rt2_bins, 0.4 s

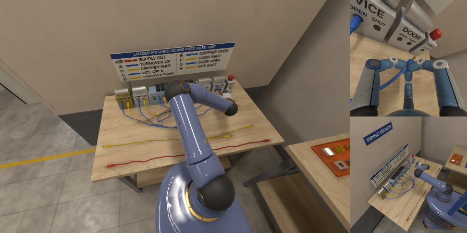R 589 -316 101, 81 -37 -45, -30 -93 21, 8, tips 0 -13 132, 6 4 129, -13 7 133. Base. Head -12 52. Camera 14 136 711, 60 -13 -79, -21 -98 0

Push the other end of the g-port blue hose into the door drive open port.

0 153 131 116 153 139 208 255 128 128 128 129 129 129 128 128 128 128 128 128 128 128
